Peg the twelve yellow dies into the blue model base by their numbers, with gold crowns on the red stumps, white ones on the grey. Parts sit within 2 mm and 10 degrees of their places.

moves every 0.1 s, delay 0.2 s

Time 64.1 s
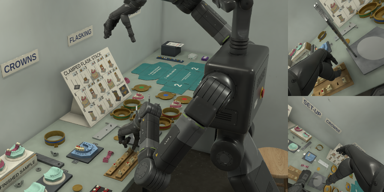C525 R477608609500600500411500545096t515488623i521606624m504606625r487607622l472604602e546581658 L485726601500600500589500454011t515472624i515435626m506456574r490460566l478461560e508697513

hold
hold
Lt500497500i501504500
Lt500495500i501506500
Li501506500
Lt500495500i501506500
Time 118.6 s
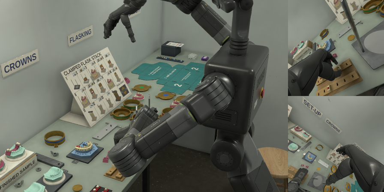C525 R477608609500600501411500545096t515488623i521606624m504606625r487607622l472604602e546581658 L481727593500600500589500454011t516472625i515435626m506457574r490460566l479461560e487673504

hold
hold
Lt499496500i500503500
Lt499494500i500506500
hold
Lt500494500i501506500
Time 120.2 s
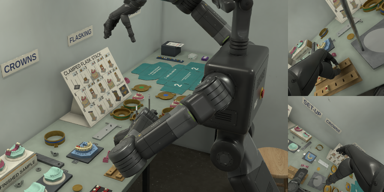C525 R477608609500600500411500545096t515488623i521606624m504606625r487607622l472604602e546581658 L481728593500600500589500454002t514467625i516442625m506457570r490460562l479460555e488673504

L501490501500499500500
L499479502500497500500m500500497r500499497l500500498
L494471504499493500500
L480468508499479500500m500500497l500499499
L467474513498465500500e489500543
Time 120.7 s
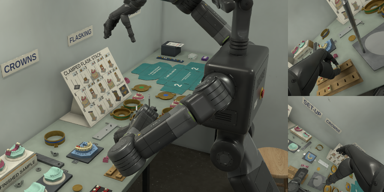C525 R477608609500600500411500545096t515488623i521606624m504606625r487607622l472604602e546581658 L481723594500600500590500456002t515466624i516441625m507456566r490459558l479460552e487672505

L457481516497454500500i502512496m500499498r499499499l500499499e491503557
L453489518497450500500e495503563
L451494518497448500500e500502565
L452496517497449500500r500498499l500499500e498490564
L456497515497455500500e497480559
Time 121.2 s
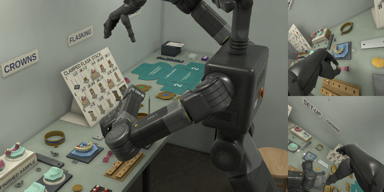C525 R477608609500600500411500545096t515488623i521606624m504606625r487607622l472604602e546581658 L462714600502600497598499520003t515466624i516441625m507455563r490458557l478459551e483672525

L459498514498462500500e497473555
L465503512499471500500e501476546
L475511508499483500500e505486533
L486516504499493501500
L494512501500498501500
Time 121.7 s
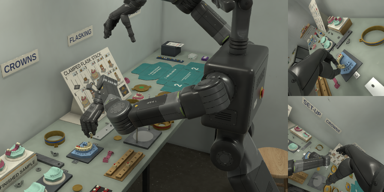C525 R477608609500600500411500545096t515488623i521606624m504606625r487607622l472604602e547581658 L442714607506600496566499575003t515466624i516441625m507455563r490457556l478458551e482664553

L499506500
hold
hold
L501499500
hold
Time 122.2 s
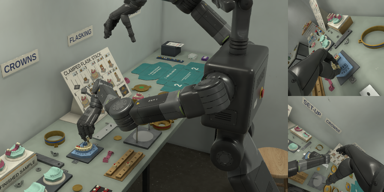C525 R477608609500600500411500545096t515488623i521606624m504606625r487607622l472604602e547581658 L439719608506600496563500578003t515466624i516441625m507455563r490457556l478458551e484663558

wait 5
L502501500498498501500
L502502500496496503500
L502503501t503487496
L501503500
L501504499
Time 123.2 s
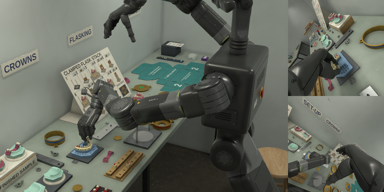C525 R477608609500600500411500545096t515488623i521606624m504606625r487607622l472604602e547581658 L440720608504600493560504580003t515466624i516441625m507455563r490457556l478458551e485663560

L501504499
L501504499500500501500
L502503500501500502500
L502502500
hold
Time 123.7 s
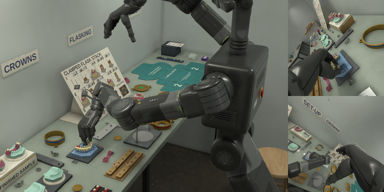C525 R477608609500600500411500545096t515488623i521606624m504606625r487607622l472604602e547581658 L439722608503600492560504580003t516466624i516441625m507455563r490457556l478458551e486664561

hold
hold
L502500499501499502500
L502502499503499503500
L502503498503500503500
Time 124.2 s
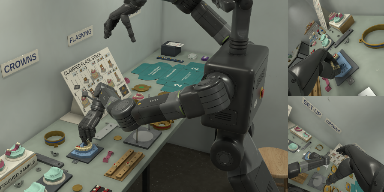C525 R477608609500600500411500545096t515488623i521606624m504606625r487607622l472604602e547581658 L440723608502600493560504580003t516466624i516441625m507455563r490457556l478458551e486665560

L502503499502500502500
hold
hold
hold
Lt501494498i501506498
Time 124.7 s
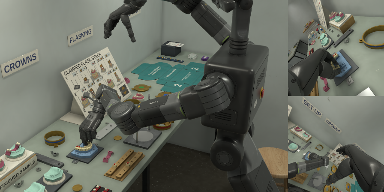C525 R477608609500600500411500545096t515488623i521606624m504606625r487607622l472604602e547581658 L440724608498600496559504581002t516466624i516441625m507455563r490457556l478458551e486667558

Lt500501500i500501500
Li500499500
Lt500502500i500498500
L501499500t500502500i500498500
Lt500503500i499497500
Lt500504500i499496500m500500503r500502503l501502502
Lt500502500m500500505r500501503l500501503
Lm500503506r500502507l501502505
Lm500501506r500500504l500501504
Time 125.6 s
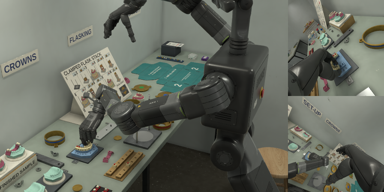C525 R477608609500600500411500545096t515488623i521606624m504606625r487607622l472604602e547581658 L440724608498600496559504580010t516471624i516436626m507455564r490458557l478459552e486667558

Lm500499504r500501502
Lm500499504r500500502l500500502
hold
Lr500500502l501500502
L501495500m499500502r500500502
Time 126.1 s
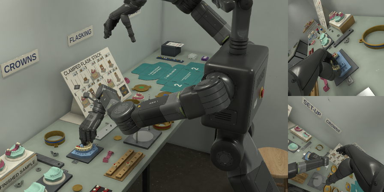C525 R477608609500600500411500545096t515488623i521606624m504606625r487607622l472604602e547581658 L440724608498600496559504580011t516471624i515435626m507456572r490459563l478460557e486667558

L501489500
L504482498500501500500l500500501
L509478494500502500500r500501501e491492486
L517480488500509500500e486491471
L526487480500519500500e485495454
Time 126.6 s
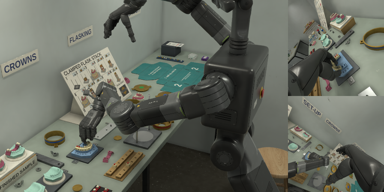C525 R477608609500600500411500545096t515488623i521606624m504606625r487607622l472604602e547581658 L441720607498600496560504580011t516471624i515435626m506457574r490459565l479461559e485666557

L534496473500529499500e488501441
L539499470501538499500e490495434
L542500469501544499500e491485431
L544500467500549498500e496480427
L546502466500552497500e506485424
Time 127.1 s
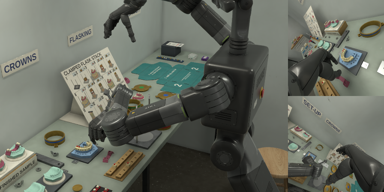C525 R477608609500600500411500545096t515488623i521606624m504606625r487607622l472604602e547581658 L455716596497600498588503547011t516471624i515435626m506457574r490460566l478461559e479664534

L547501466500552498500
L549502466500550498500
L542503471500538499500
L535506476500523499500
L522508486500510499500
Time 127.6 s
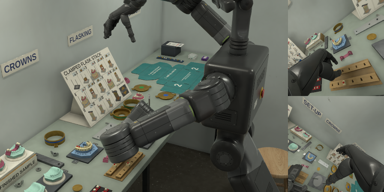C525 R477608609500600500411500545096t515488623i521606624m504606625r487607622l472604602e546581658 L477717579499600500594501467011t516471624i515435626m506457574r490460566l478461559e482656498

L511507494
L503504499
hold
hold
hold
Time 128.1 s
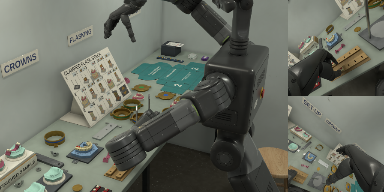C525 R477608609500600500411500545096t515488623i521606624m504606625r487607622l472604602e547581658 L484720574500600500589500454011t516471624i515435626m506457574r490460566l478461559e487655487

hold
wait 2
L501504501
L501510500
L501517500500499501500
L501518500
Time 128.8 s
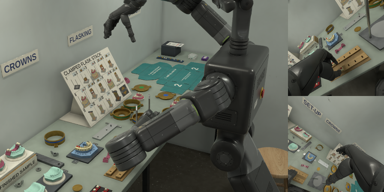C525 R477608609500600500411500545096t515488623i521606624m504606625r487607622l472604602e547581658 L484721574500600500589500454011t516471624i515435626m506457574r490460566l478461559e487655487

L501515500e500505503
L501508500
L501503501
hold
hold
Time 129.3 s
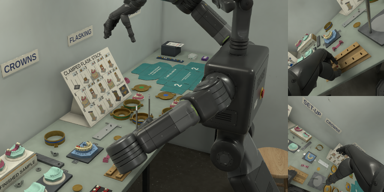C525 R477608609500600500411500545096t515488623i521606624m504606625r487607622l472604602e547581658 L484728574500600500589500455011t516471624i515435626m506457574r490460566l478461559e488658489

hold
Lt499495500i500506500
hold
Lt499495500i500507500
Lt500497500i500502500
Lt501496499i501506498m500500499
